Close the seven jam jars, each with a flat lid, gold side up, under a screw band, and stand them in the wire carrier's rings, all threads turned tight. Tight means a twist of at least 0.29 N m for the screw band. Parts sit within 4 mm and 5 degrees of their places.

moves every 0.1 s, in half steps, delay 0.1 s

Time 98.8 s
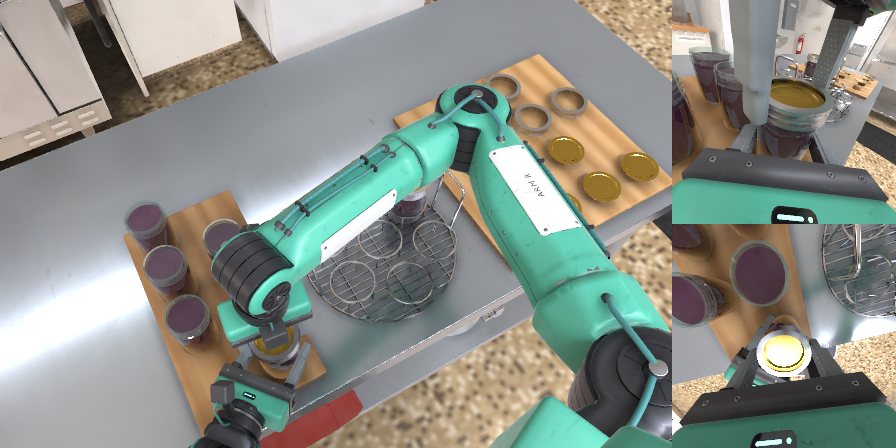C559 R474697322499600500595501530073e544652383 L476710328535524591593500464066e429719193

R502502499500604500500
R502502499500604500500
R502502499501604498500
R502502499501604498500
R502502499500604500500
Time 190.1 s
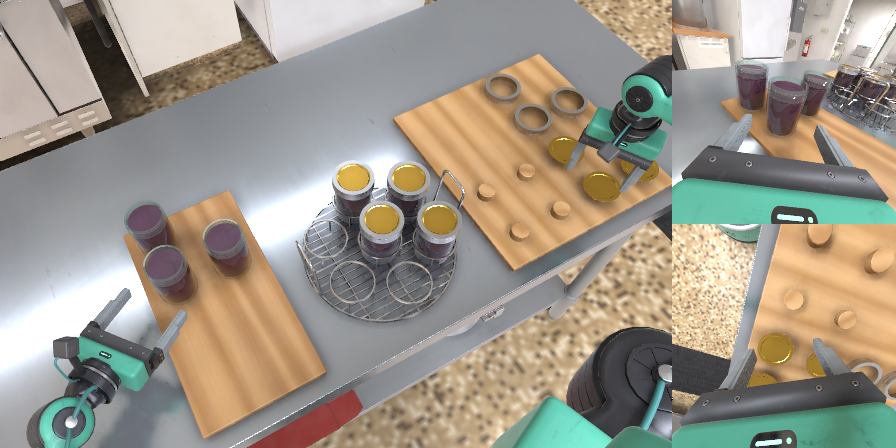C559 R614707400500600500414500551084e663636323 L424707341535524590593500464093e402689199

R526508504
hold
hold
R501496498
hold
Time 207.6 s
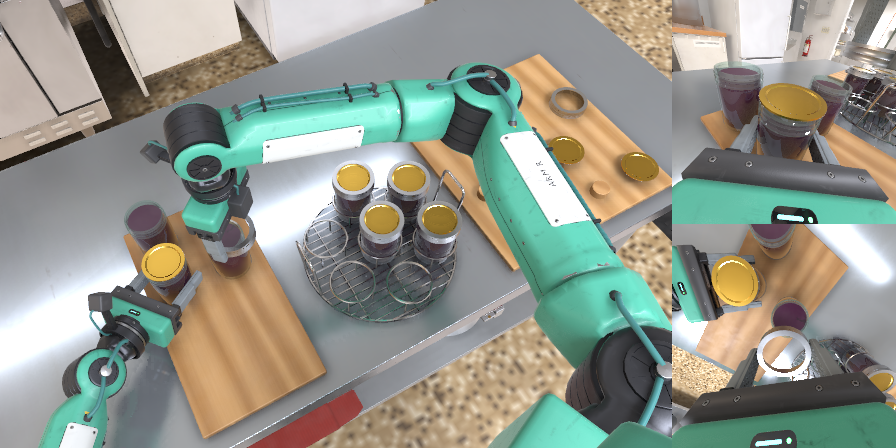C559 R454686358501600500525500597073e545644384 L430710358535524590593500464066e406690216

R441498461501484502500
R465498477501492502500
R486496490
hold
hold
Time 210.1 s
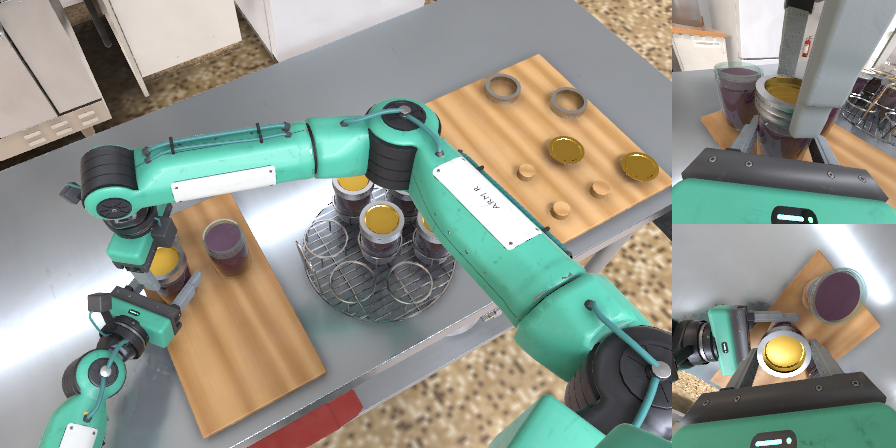C559 R428697353500600500515500599073e519648373 L430710358535524591593500464066e406691216

hold
R502500499501530498500
R504502501501562498500e497502497
R504502501500586500500
R504502499501598498500
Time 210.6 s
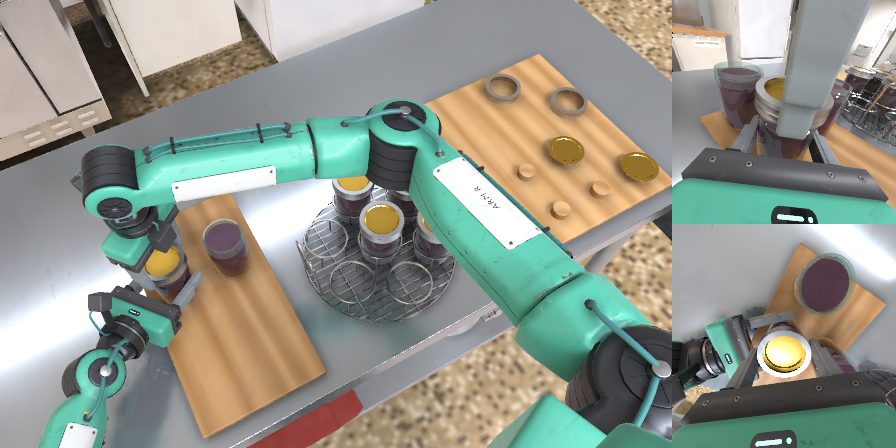C559 R428698353500600500544500590072e519648373 L430710358535524590593500464066e406690216

R504502499501604498500e495510496
R504502499501604498500
R504502499499604498500
R504502499498604499500e497508497
R504502499501604498500
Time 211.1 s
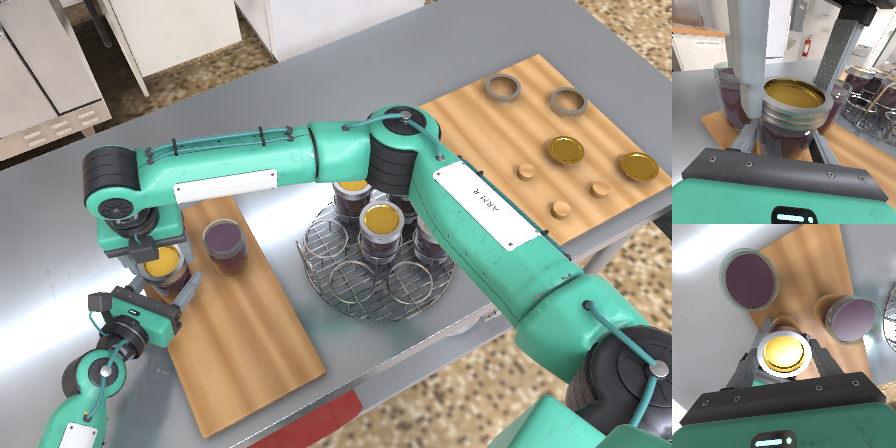C559 R428698353500600500599500515072e520651372 L430710358535524590593500464066e406690216

R504502499499604498500
R504502499498604499500
R505502497498604499500e497512497
R505502497499602498500
R505502497498602499500
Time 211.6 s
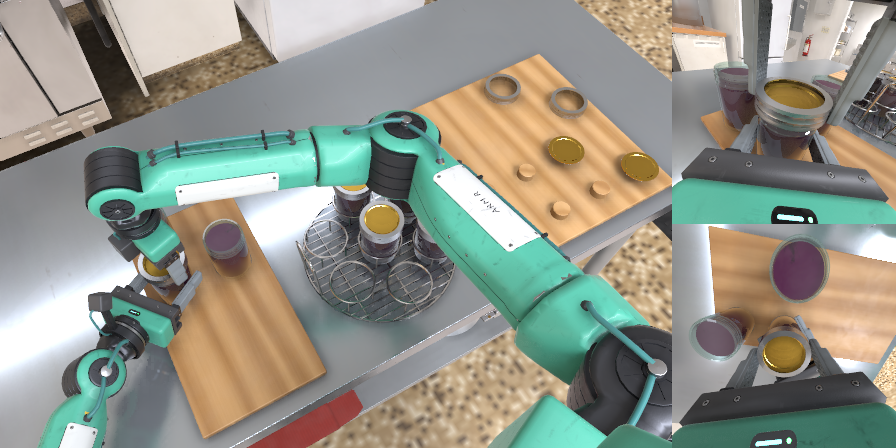C559 R428698353499600501568501427072e520653372 L430710358535524590593500464066e406690216

R505502497498606499500e495510496
R503502497498604499500
R503502497498604499500
R503502497498604499500
R502502499498604499500
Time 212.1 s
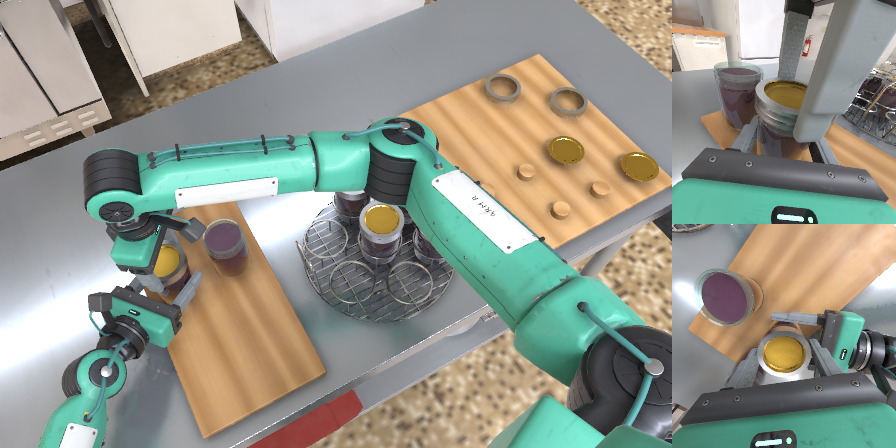C559 R428698353500600501479501402072e519656371 L430710358535524590593500464066e405690216

R502502499498604501500e495514494
R502502499498604501500
R501502498498604501500
R501502498500604500500
R501502498500606500500e496516493
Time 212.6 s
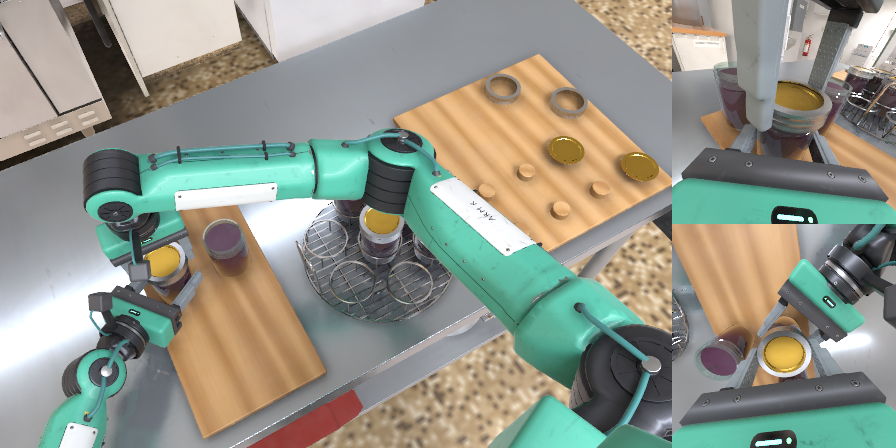C559 R428698353501600500407501462072e518659370 L430710358535524590593501464066e405690216

R501502498499604502500
R500502500499604502500
R502502501499604502500
R502502501499604502500e497514495
R502502501502590501500
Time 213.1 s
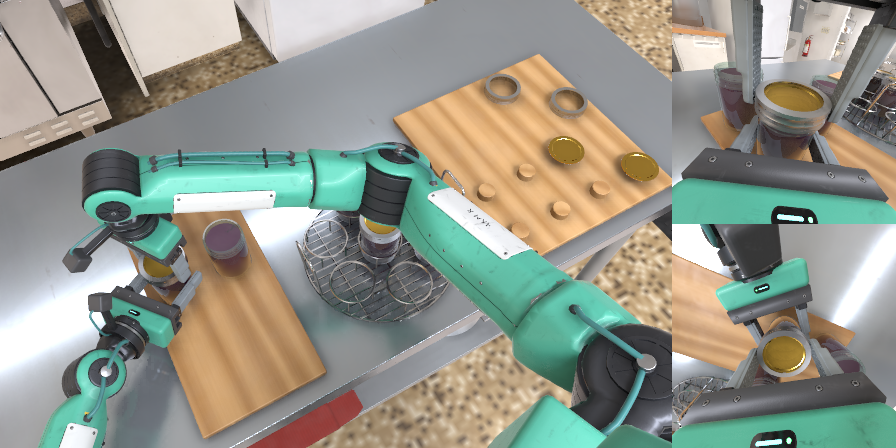C559 R428699353500600500417501555072e517664368 L430710358535524590593501464066e406690216

R502502501502576501510
R502502501502544501500
hold
R501498498500502500500
R501498498500496500500
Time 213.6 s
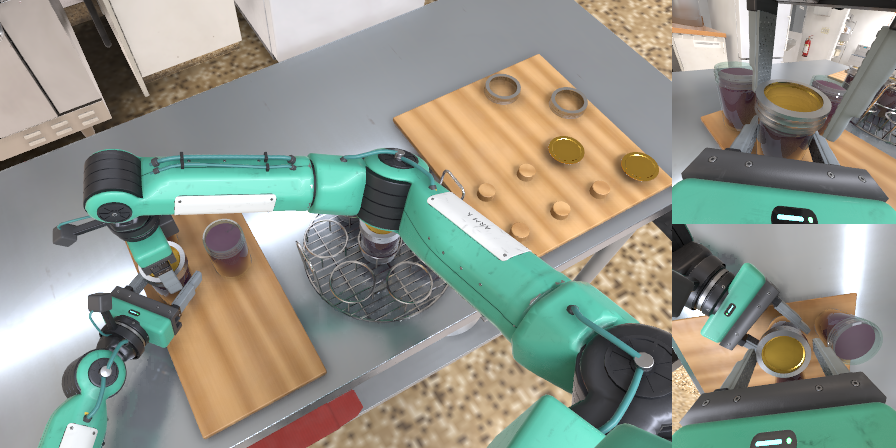C559 R428699353500600500449500586082e517666367 L430710358535524590593500464066e406691216

R501498498499470502500
R502498499499442502500
R502496499500420500500
R502496499500406500500
R501496498502402501500e500478506
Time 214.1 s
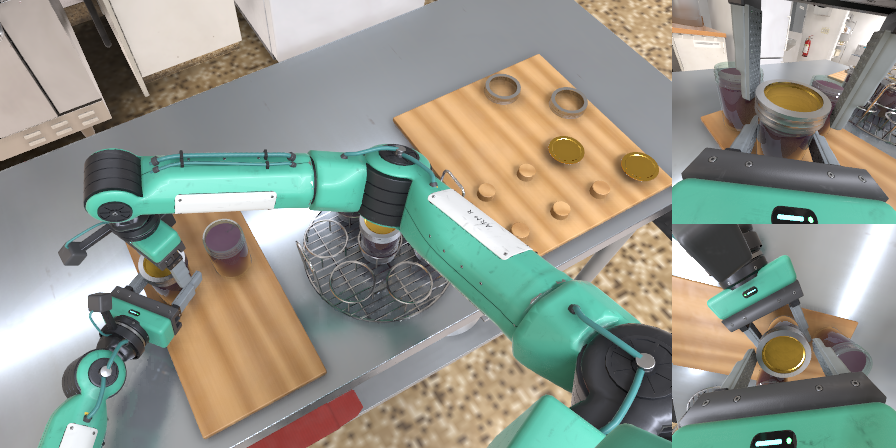C559 R428699353500600500415500553082e518665368 L430710358535524590593500464066e406691216

R501498498502402501500
R502498499500400500500
R502498499498400499500
R502496499500400500500e499482504
R502498499500400500500
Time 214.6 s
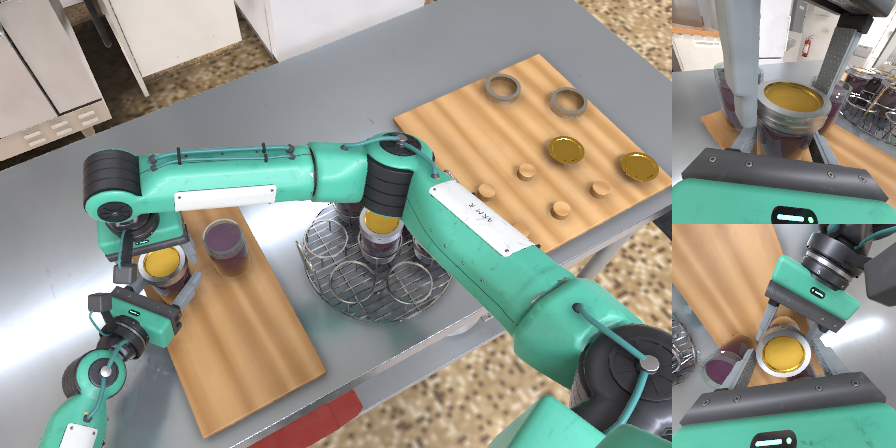C559 R428699353500600500407500463082e518661370 L430710358535524590593500464066e406691216

R502498499500398500500
R501498498499400502500
R501496498499400502500e497482503
R502498499500400500500
R502498499500402500500
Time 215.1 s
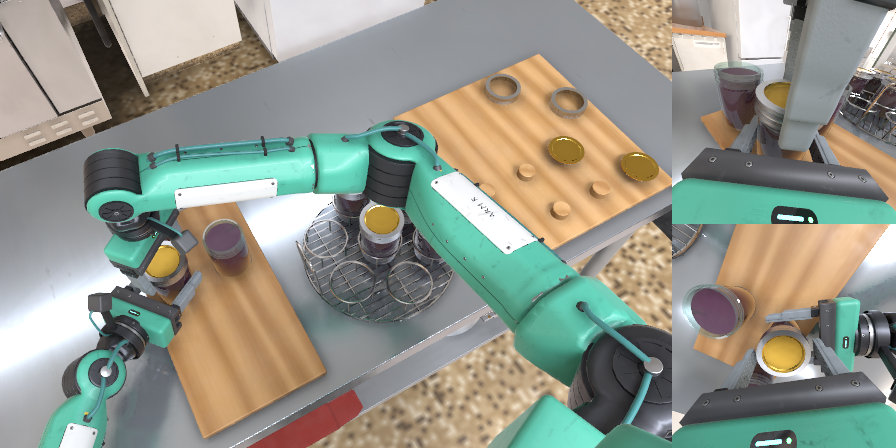C559 R428699353500600500476500403082e519657371 L430710358535524590593500464066e406691216

R502498499500402500500
R502496499502412501500
R501496498502428501500
R501498498500458500500
hold
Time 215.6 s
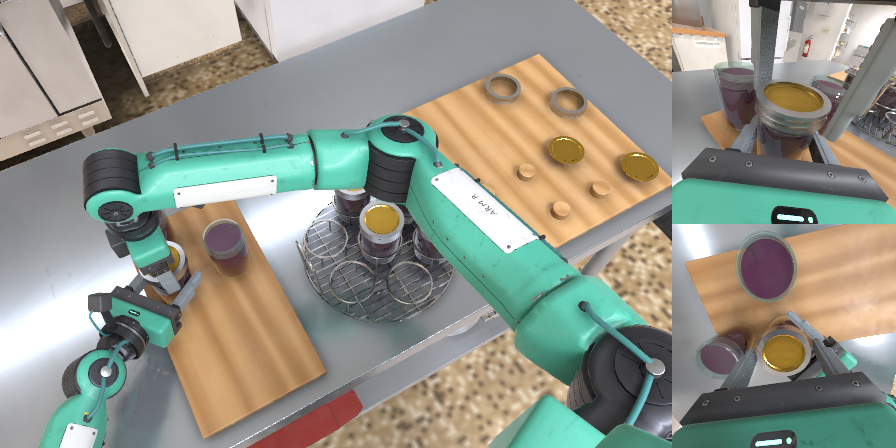C559 R428699353500600500551500414082e519654372 L430710358535524590593500464066e406691216

hold
R502498499500502500488
hold
hold
hold
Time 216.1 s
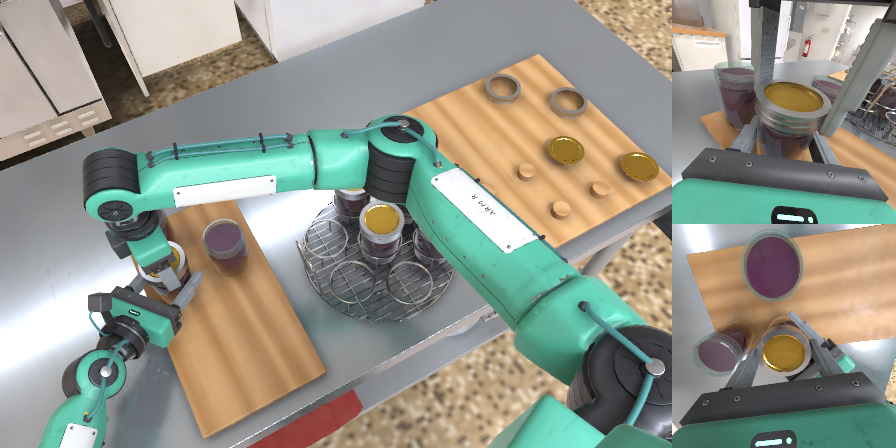C559 R428699353500600500553500415073e519654371 L430710358535524590593500464066e406691216

R502498499500504500500
R502498499500530500496e496496499
R502498499500560500500
R502498499500582500500
R502498499500594500500
R502498499500602500500
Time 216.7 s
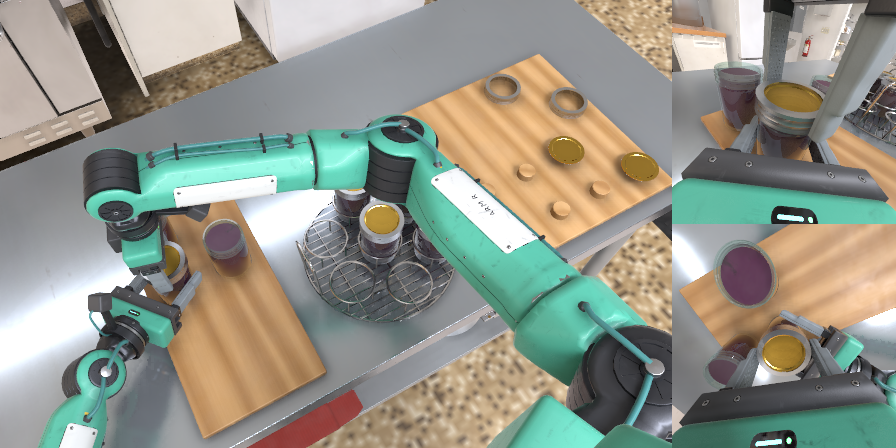C559 R428699353500600500517500401073e519655371 L430710358535524590593500464066e405691216

R502498499500604500500e494512494
R502498499500602500500
R502498499500602500500
R502498499500604500500e494510494
R502498499500602500500
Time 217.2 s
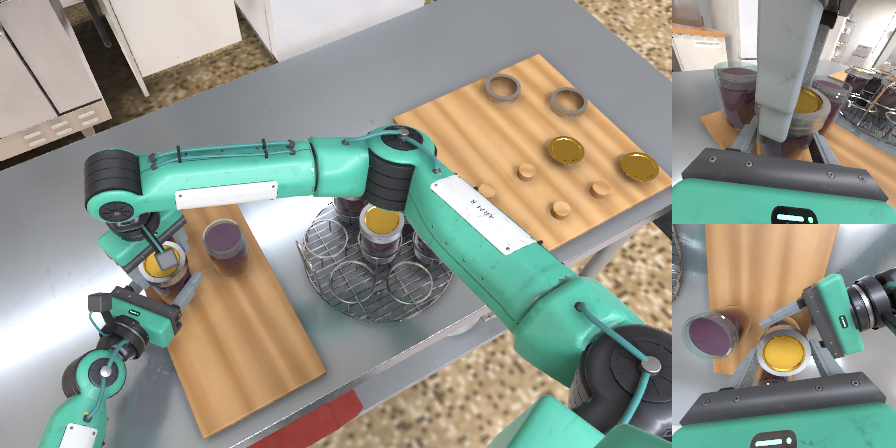C559 R428699353500600500429500430073e519659370 L430710358535524590593500464066e406691216

R502498499500602500500
R501498498498604499500
R501498498498602499500e492514491
R501498498500600500500
R503498497500590500500
